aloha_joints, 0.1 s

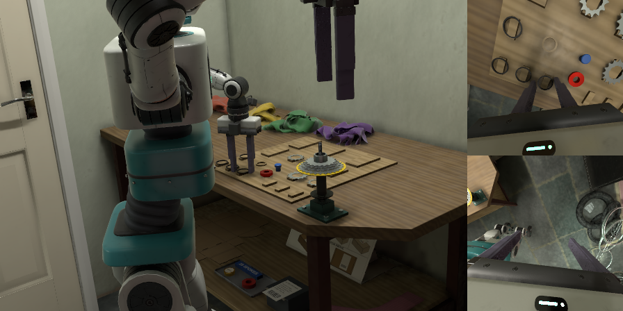R joints 0 123 28 92 -53 112 -162, 333 -425 460, 0 0 -100, 0 -100 0, 128. L joints 96 107 -126 132 67 -69 91, 226 422 27, 0 0 -100, 88 -47 0, 48. Torso joints 394. Base. Camera 136 -1299 650, 4 95 -32, 99 -6 -8
[1.672, 1.870, -2.196, 2.302, 1.176, -1.209, 1.593, 0.38, 0.006, 2.153, 0.481, 1.612, -0.919, 1.948, -2.827, 1.00, 0.394, 0.000, 0.000, 0.000]

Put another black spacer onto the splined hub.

[1.671, 1.870, -2.195, 2.302, 1.176, -1.209, 1.593, 0.24, 0.006, 2.153, 0.481, 1.612, -0.919, 1.948, -2.827, 1.00, 0.394, 0.000, 0.000, 0.000]
